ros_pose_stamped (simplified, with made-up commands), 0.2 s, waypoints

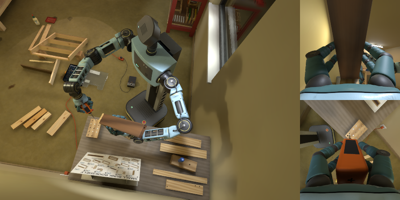R 575 -24 318, -1 24 -97, 100 -6 -2, 34, tips 19 -23 130, 19 27 131, -19 24 131, -19 -25 131. L 505 218 478, 39 -61 69, -89 -45 10, 56, tips 19 35 130, 19 -37 131, -19 -37 131, -19 35 131. Base. Camera 577 520 1441, -31 -27 -91, -78 63 8
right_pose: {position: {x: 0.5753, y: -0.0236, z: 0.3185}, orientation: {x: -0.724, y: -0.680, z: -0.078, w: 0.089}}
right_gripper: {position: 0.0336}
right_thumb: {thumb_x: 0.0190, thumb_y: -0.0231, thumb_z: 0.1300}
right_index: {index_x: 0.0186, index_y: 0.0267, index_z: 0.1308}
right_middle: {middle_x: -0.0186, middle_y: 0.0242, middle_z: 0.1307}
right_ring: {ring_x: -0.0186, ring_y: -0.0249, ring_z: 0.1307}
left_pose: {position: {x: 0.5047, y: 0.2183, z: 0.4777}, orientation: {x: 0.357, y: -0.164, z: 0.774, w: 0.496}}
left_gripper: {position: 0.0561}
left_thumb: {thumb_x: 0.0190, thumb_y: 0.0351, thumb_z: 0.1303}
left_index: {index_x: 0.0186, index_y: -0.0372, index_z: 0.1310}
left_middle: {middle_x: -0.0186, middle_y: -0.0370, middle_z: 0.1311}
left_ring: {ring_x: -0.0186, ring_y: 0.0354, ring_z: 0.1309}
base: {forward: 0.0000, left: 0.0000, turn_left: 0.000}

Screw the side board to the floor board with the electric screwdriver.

right_pose: {position: {x: 0.5770, y: -0.0332, z: 0.3535}, orientation: {x: -0.715, y: -0.664, z: -0.138, w: 0.171}}
right_gripper: {position: 0.0189}
right_thumb: {thumb_x: 0.0180, thumb_y: 0.0153, thumb_z: 0.1098}
right_index: {index_x: 0.0216, index_y: -0.0293, index_z: 0.0788}
right_middle: {middle_x: -0.0146, middle_y: -0.0298, middle_z: 0.0837}
right_ring: {ring_x: -0.0156, ring_y: 0.0302, ring_z: 0.0787}
left_pose: {position: {x: 0.5099, y: 0.2331, z: 0.5228}, orientation: {x: 0.290, y: -0.127, z: 0.779, w: 0.541}}
left_gripper: {position: 0.0416}
left_thumb: {thumb_x: 0.0187, thumb_y: -0.0088, thumb_z: 0.1113}
left_index: {index_x: 0.0186, index_y: 0.0259, index_z: 0.0890}
left_middle: {middle_x: -0.0186, middle_y: 0.0259, middle_z: 0.0891}
left_ring: {ring_x: -0.0186, ring_y: -0.0260, ring_z: 0.0902}
base: {forward: -0.0001, left: -0.0001, turn_left: -0.001}
